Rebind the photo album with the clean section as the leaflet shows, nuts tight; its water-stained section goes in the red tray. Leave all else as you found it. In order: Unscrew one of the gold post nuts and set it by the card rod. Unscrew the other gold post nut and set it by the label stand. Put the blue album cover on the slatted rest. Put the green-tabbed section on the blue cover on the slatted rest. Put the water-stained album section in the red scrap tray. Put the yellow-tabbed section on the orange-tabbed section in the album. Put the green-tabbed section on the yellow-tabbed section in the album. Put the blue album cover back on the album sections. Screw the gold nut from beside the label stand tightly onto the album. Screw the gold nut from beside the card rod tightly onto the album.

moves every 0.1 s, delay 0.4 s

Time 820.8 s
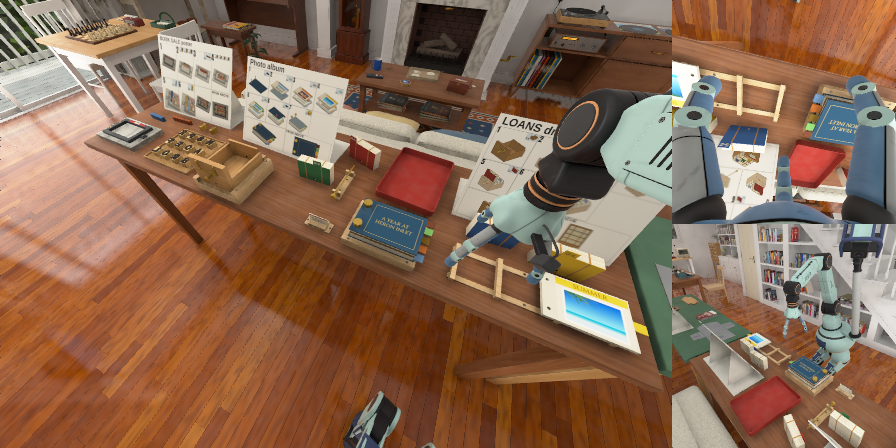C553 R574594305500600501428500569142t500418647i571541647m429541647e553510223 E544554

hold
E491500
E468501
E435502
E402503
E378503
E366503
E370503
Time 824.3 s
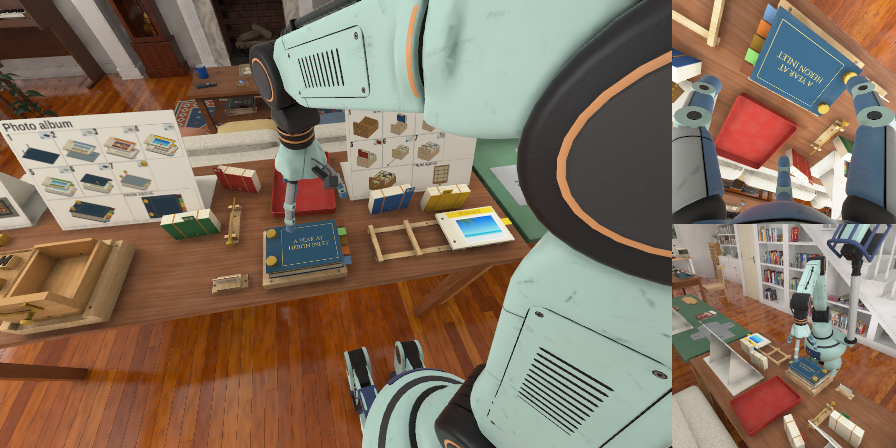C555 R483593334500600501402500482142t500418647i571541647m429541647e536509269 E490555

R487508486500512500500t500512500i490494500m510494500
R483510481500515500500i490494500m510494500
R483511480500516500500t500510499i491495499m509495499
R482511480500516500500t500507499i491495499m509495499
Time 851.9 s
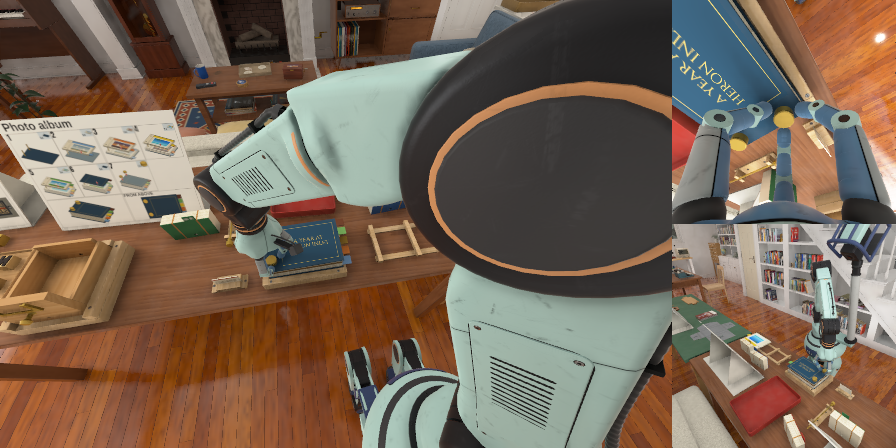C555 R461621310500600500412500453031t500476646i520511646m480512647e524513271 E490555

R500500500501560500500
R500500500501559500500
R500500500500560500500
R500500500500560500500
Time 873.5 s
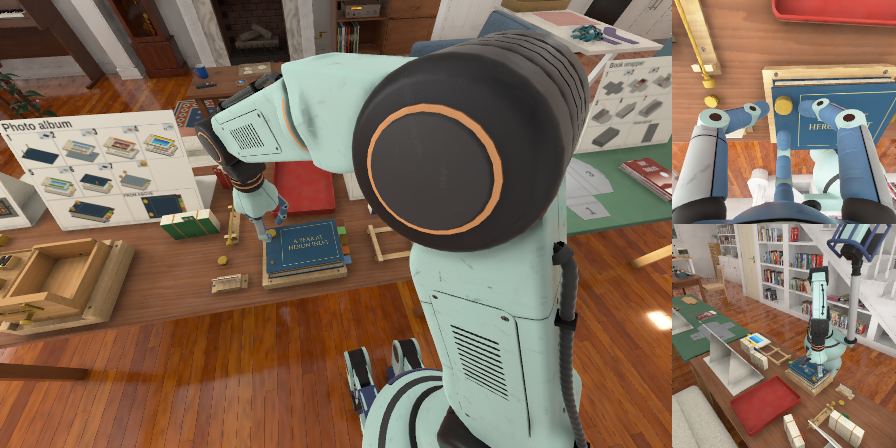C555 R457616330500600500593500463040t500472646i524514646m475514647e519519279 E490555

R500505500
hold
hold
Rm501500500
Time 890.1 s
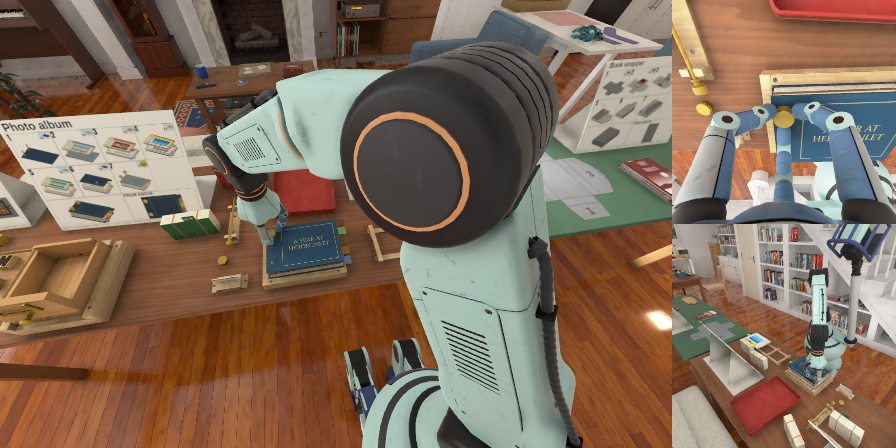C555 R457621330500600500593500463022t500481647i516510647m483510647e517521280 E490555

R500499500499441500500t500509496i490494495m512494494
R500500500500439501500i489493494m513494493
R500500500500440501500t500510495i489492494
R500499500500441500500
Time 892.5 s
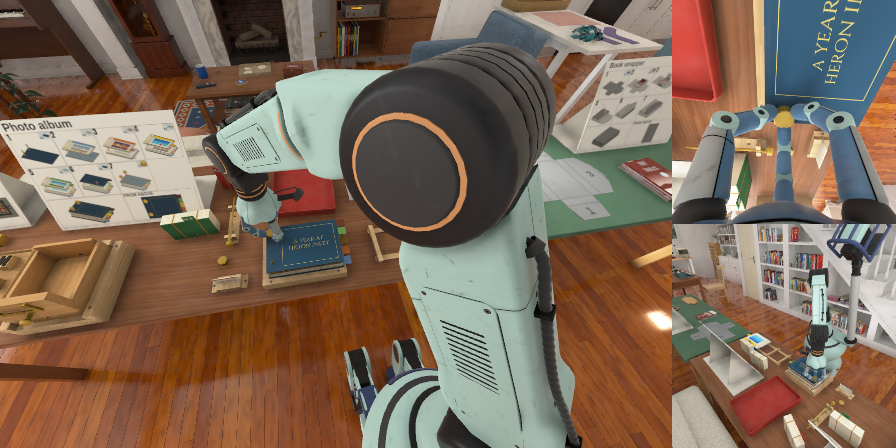C555 R457621330500600500484500401020t500482646i516509646m485509646e517521280 E490555

Rt500507497i491493495m509496495
Rt500502499i497498499m503498499
Rt500499500i501501500m499501500
Rt500497500i503502500m497502500
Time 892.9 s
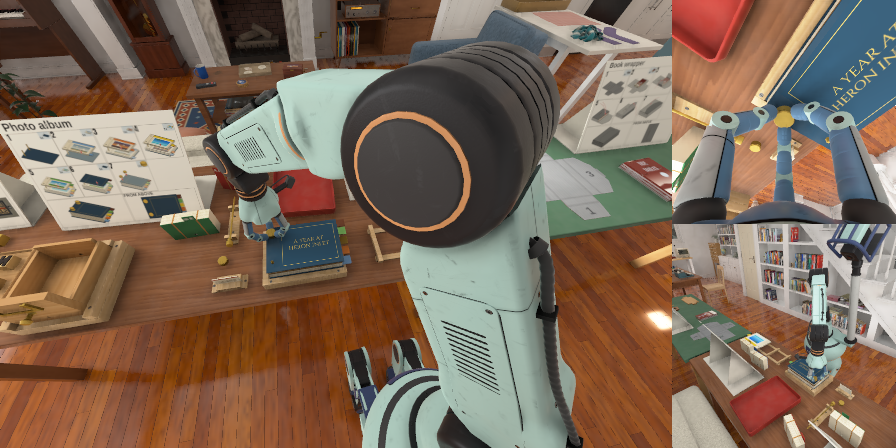C555 R457621330500600500527500404020t500482646i516509646m485509646e517521280 E490555

R500500500t500497500
hold
Rt500498500i502501500m498501500
Rt500498500
R500500500500504499500m498501500
R500500500500525499500t500499501
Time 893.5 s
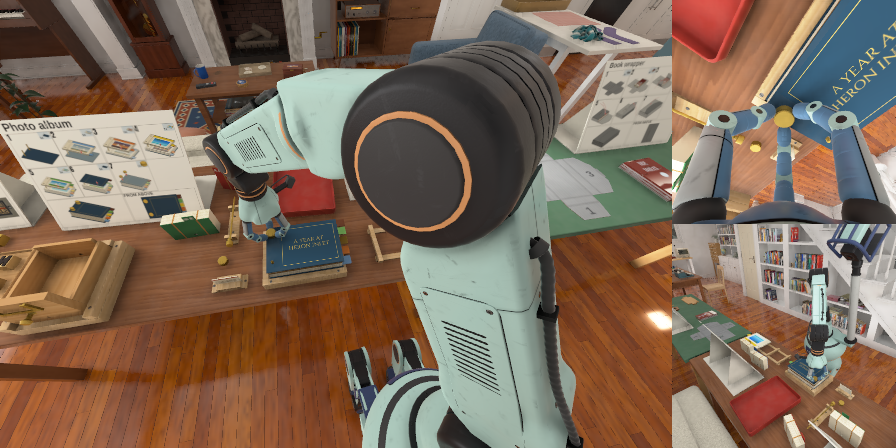C555 R457621330500600500526500404025t500480646i518510646m482511646e517521280 E490555

R500500500500547500500t500499501
R500500500500557500500m499500501
R500500500501559500500i501501500
R500500500501560500500
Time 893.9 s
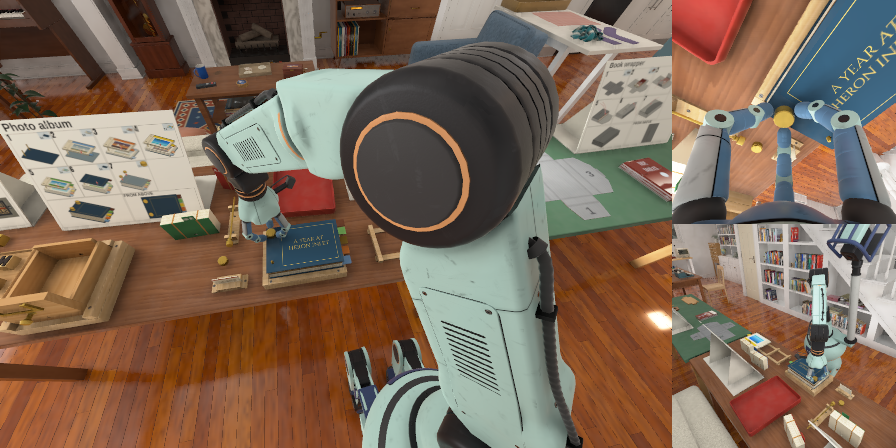C555 R457621330500600500519500402030t500477646i520511646m480512646e517521280 E490555

R500500500500560500500
R500500500500560500500
R500500500500560499500
R500500500500560500500
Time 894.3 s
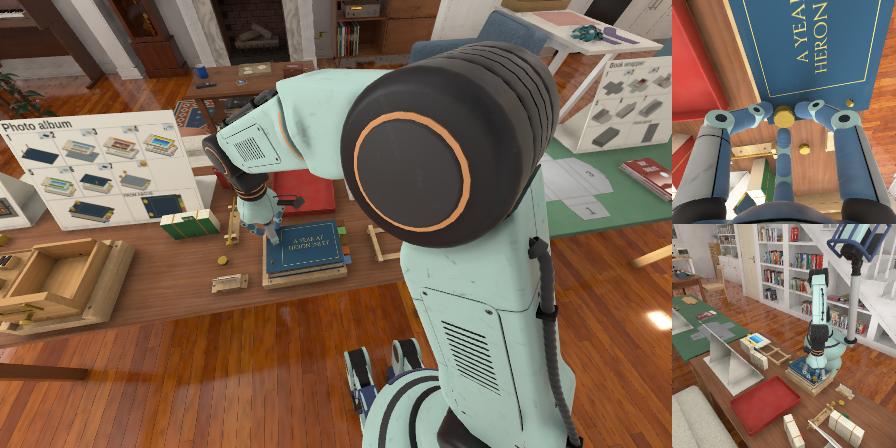C555 R457621330500600500440500420032t500476647i520512646m479512647e517521280 E490555

R500500500500560500500
R500500500500559500500
R500500500500558500500
R500500500500559500500
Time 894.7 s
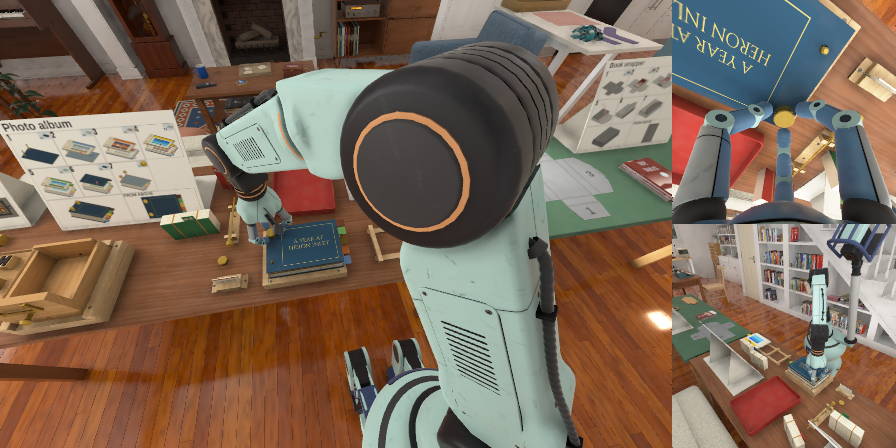C555 R457621330500600500400500498032t500476647i521512646m479512647e517521280 E490555

R500500500501559499500
R500500500501560499500
R500500500500559500500
R500500500500560500500
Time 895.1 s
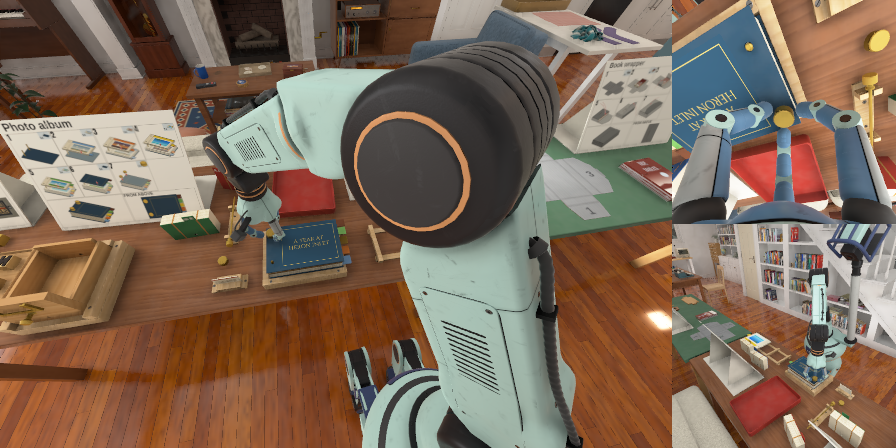C555 R457621330500600500435500576032t500476647i521512646m479512647e517521280 E490555

R500500500501558500500
R500500500501559500500
R500500500501560500500
R500500500500560500500
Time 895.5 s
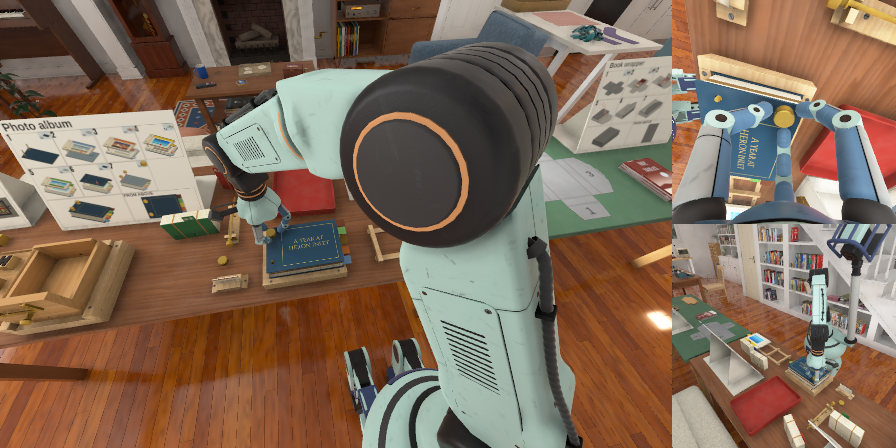C555 R457621330500600500519500598032t500476647i521512646m479512647e517521280 E490555

R500500500500559500500
R500500500500559500500
R500500500501555499500t500505500i496498501m505497500
R500500500500534499500
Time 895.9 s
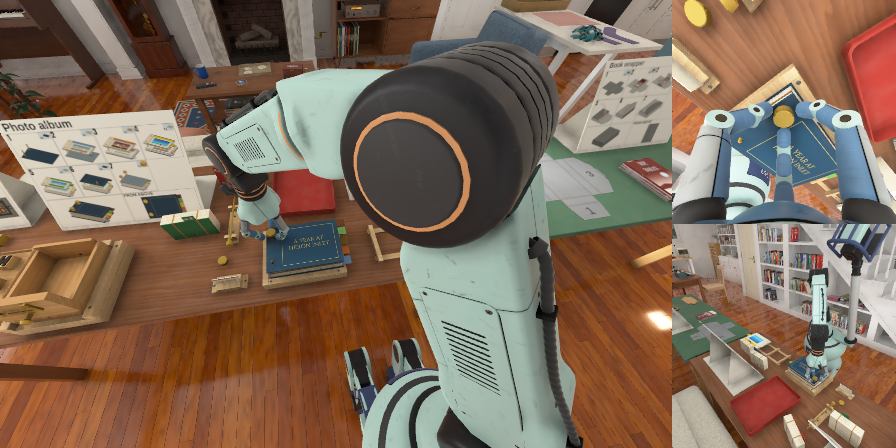C555 R457621330500600500588500547032t500476647i521512646m479512647e517521280 E490555

R500500500500512500500t500506500i496497500m505497500
R500500500t500506500i495497500m506497500
Rt500501499i495497499m501499499
Rt500502499i498499499m503499499
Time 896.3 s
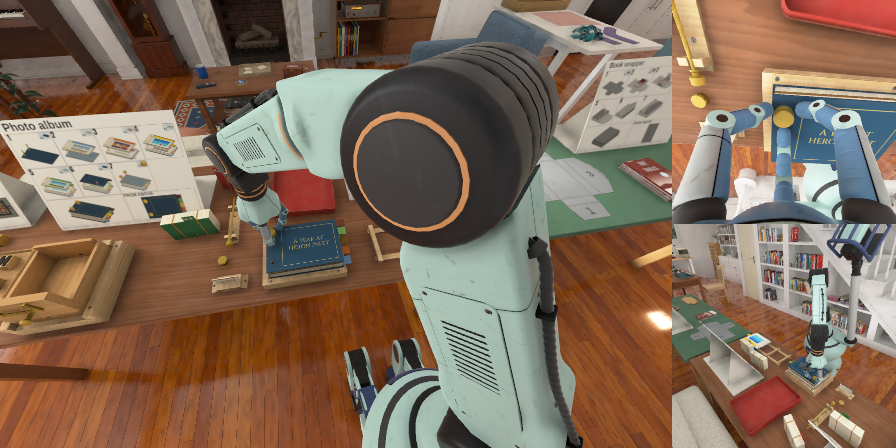C555 R457621330500600500594500467029t500478647i520512647m481511647e517521280 E490555

Rt500506497i493496496m508496496
Rt500511496i489494494m513493494
R500500500500496500500t500510496i490494495m512493494
R500500500500475500500
R500500500500453500500
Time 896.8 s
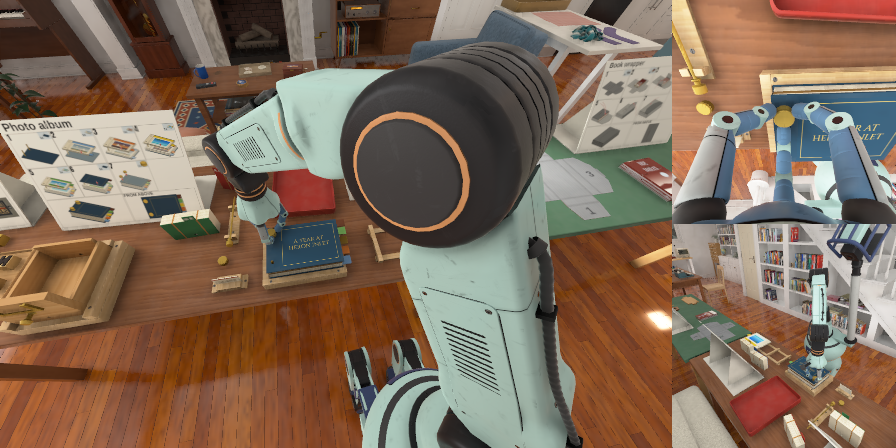C555 R457621330500600500593500463022t500481647i516510647m483509647e517521280 E490555

R500500500500443500500i490493495m512494494
R500500500499441500500t500510495i489492494m514494493
R500499500499441500500t500511495i488491493m515494492
R500499500499440501500i487490492m516493492
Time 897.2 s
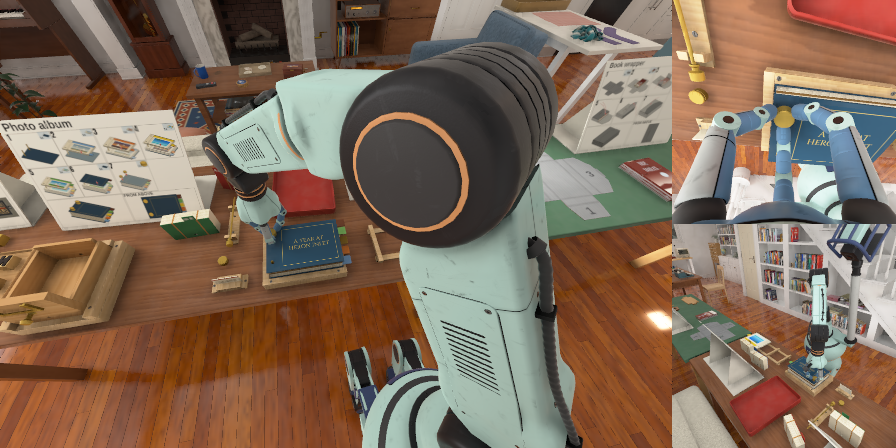C555 R457621330500600500599500487020t500482647i516510647m484508647e517521280 E490555

R500499500500440501500t500511495
R500500500500440501500
R500500500499440500500
R500499500499441500500
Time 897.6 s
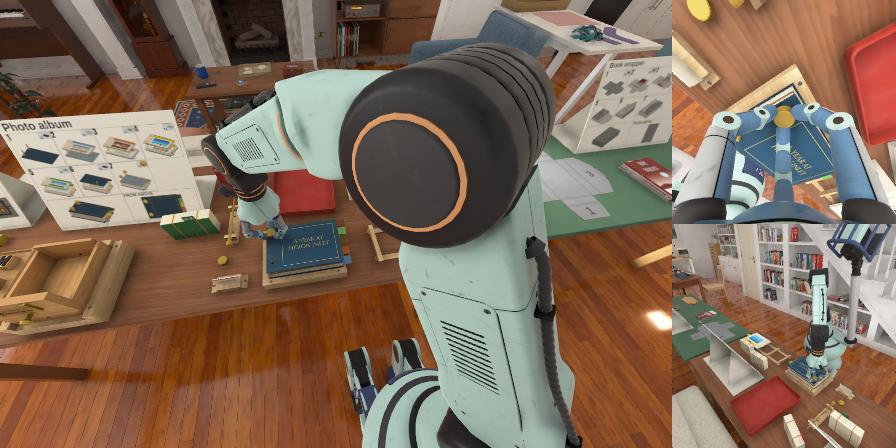C555 R457621330501600500572500569020t500483647i515510646m484508647e517521280 E490555

R500499500500441500500
R500499500500441500500
R500500500499440500500
R500500500499440500500i488490493m516494492
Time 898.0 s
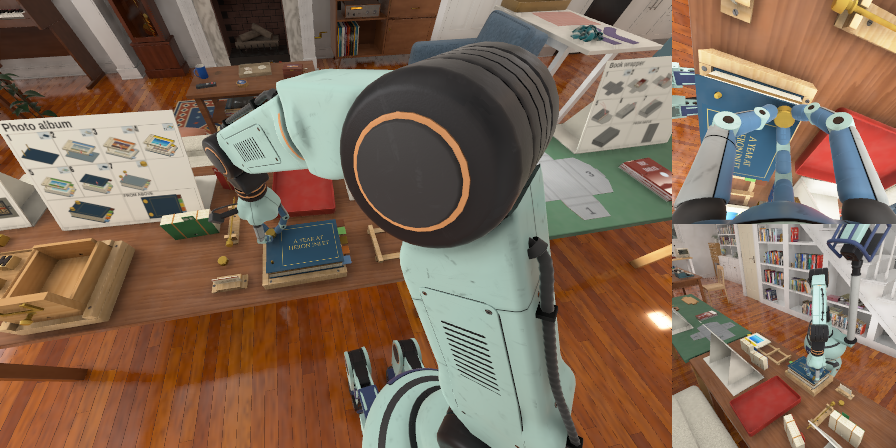C555 R457621330500600500491500600019t500483647i515510646m484508647e517521280 E490555

R500499500500441500500
R500499500500442500500
R500500500499441500500
R500500500499441500500
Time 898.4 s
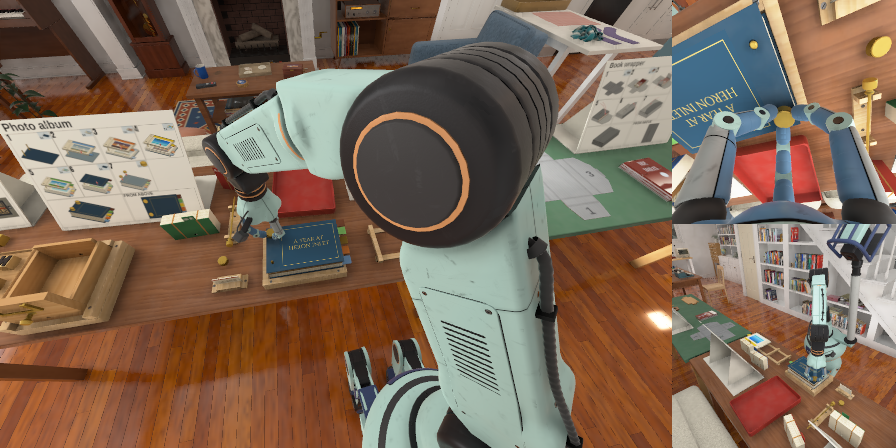C555 R457621330500600500417500555019t500483647i515510646m484508647e517521280 E490555

R500499500499441500500
R500499500500440501500
R500500500500441501500
R500499499500440500500
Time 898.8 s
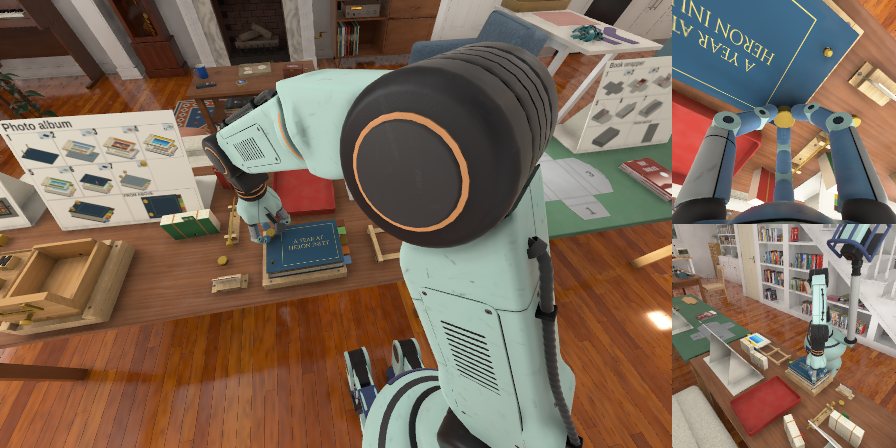C555 R457621330500600500404500471019t500483647i515509646m485508647e517521280 E490555

R500499500500440500500
R500500500500444500500
R500500500500465500500i488489493
R500500500500486500500
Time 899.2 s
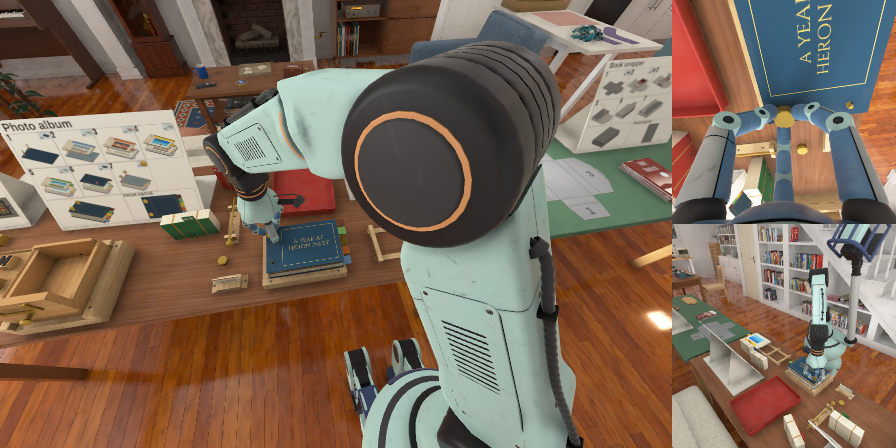C555 R457621330500600500462500407019t500483647i515509646m485509647e517521280 E490555

R500499500500498500500t500510496i490490494m513495494
Rt500508496i492492495m510496495
Rt500506498i493494497m508497497
Rt500502499i498498499m503499499
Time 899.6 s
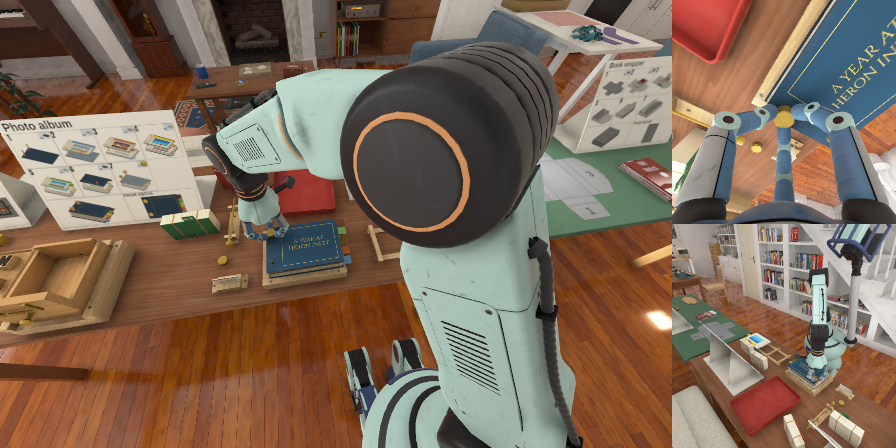C555 R457621330500600500526500403019t500483647i516509646m485509647e517521280 E490555

R501500500t500499500i501501500m499500500
Rt500497500i502501500m497501500
Rt500495500i504502500m496502500
R500500500t500495499i504503499m496503499
Ri503502500
Rt500499500i501501500
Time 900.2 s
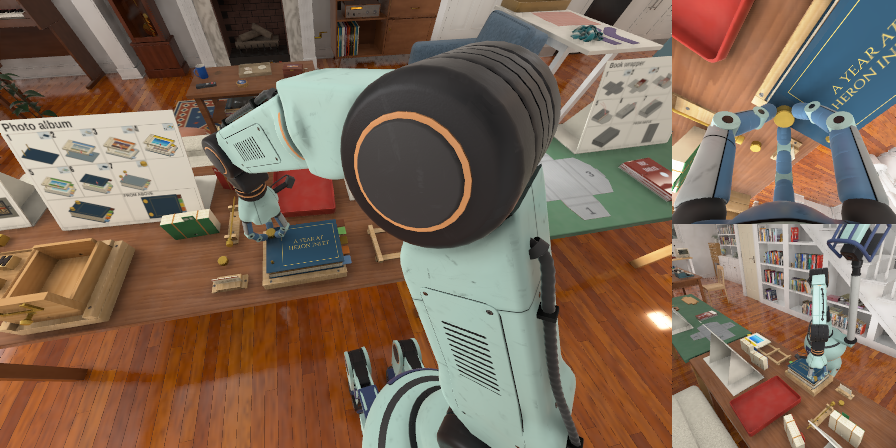C555 R457621330500600500526500403023t500481647i517510647m483509647e517521280 E490555

R500500500500504500500
R500500500500525500500
R500500500500547500500
R500500500500558500500
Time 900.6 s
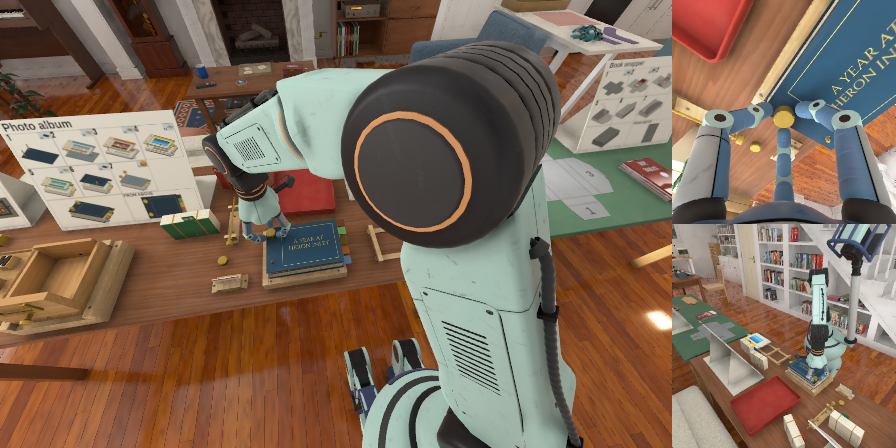C555 R457621330500600500526500403032t500476646i521512646m480512646e517521280 E490555

R500500500500560500500
R500500500500559499500
R500500500500558499500
R500500500501559500500
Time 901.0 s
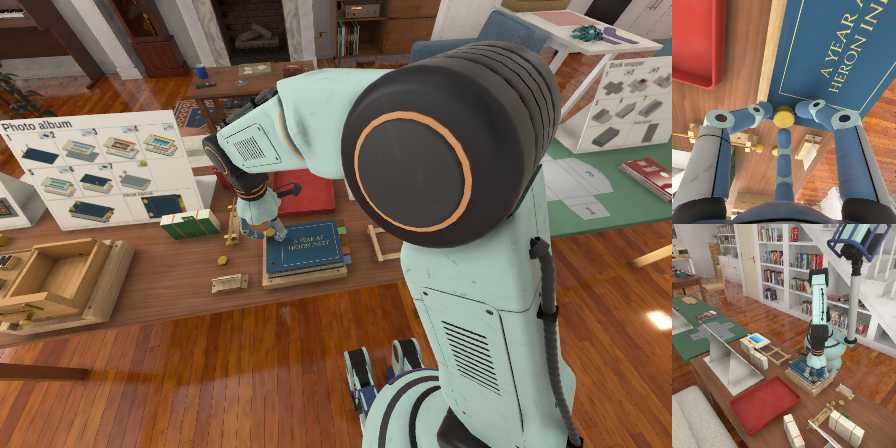C555 R457621330500600500479500402032t500476647i521512647m479512646e517521280 E490555

R500500500501559500500
R500500500500559500500
R500500500500560500500
R500500500500560500500
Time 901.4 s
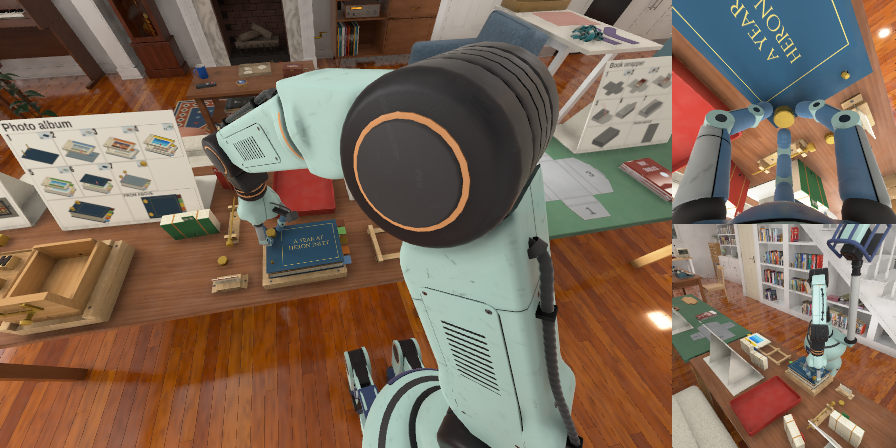C555 R457621330500600500411500455032t500476647i521512647m479512646e517521280 E490555

R500500500500559500500
R500500500500559500500
R500500500500560500500
R500500500500559500500
